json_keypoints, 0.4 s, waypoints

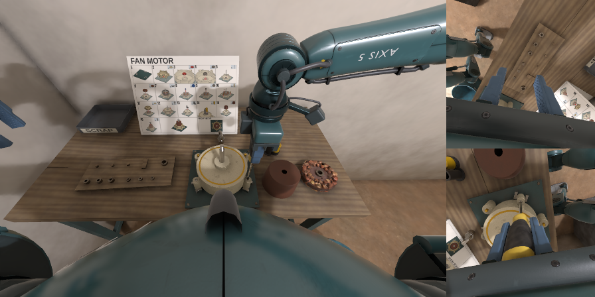R 348 -77 189, 0 2 -100, -100 1 0, 29. L 310 389 297, 0 0 -100, 94 34 0, 44. Base. Head 0 50. Camera 105 1 492, 64 0 -77, 0 -100 0
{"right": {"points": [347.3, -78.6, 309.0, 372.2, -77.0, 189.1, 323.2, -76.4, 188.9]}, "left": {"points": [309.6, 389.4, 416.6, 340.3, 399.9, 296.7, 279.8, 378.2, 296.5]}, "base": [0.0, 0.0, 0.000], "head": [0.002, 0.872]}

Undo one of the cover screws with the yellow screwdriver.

{"right": {"points": [346.4, -80.1, 304.1, 353.8, -72.0, 184.1, 340.6, -87.5, 184.0]}, "left": {"points": [310.1, 389.2, 416.1, 340.6, 399.7, 296.1, 280.1, 378.0, 296.1]}, "base": [0.1, -0.4, 0.000], "head": [0.005, 0.872]}
